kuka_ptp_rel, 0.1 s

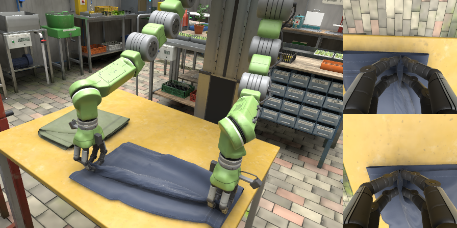R joints -6 45 11 24 151 95 -23, 652 -138 33, 0 0 -100, -100 0 0, 0, tips 18 -7 146, 18 9 146, -18 8 145, -18 -8 146. L joints 10 8 34 53 141 117 -50, 546 285 32, 0 0 -100, 100 0 0, 2, tips 18 9 146, 18 -8 146, -18 -9 146, -18 8 146. Torso joints 773. Base. Camera 1100 435 593, -76 -47 -45, -56 83 7

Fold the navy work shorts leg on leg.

R: GRIP(29.7)
R: SET_thumb({thumb_x -1.0, thumb_y -18.2, thumb_z 2.0})
R: SET_index({index_x 0.0, index_y 23.0, index_z 3.0})
R: SET_middle({middle_x 0.0, middle_y 22.0, middle_z 3.9})
R: SET_ring({ring_x 0.0, ring_y -23.1, ring_z 3.0})
L: GRIP(29.4)
L: SET_thumb({thumb_x 0.0, thumb_y 18.1, thumb_z 2.0})
L: SET_index({index_x 0.0, index_y -23.0, index_z 2.9})
L: SET_middle({middle_x 0.0, middle_y -22.0, middle_z 3.0})
L: SET_ring({ring_x 0.0, ring_y 22.1, ring_z 3.0})
